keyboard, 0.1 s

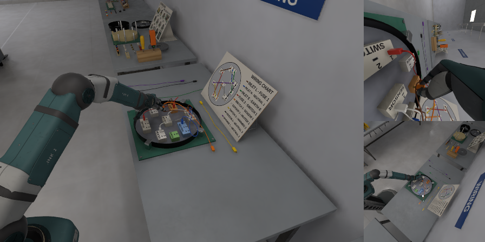R -98 669 899, 60 75 27, -32 -9 94, 2, tips 14 35 125, 16 58 126, 6 46 62. Base. Camera 766, 0 65 76, 100 0 0

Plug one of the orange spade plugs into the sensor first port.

> d4 f3 s5 e1 x2
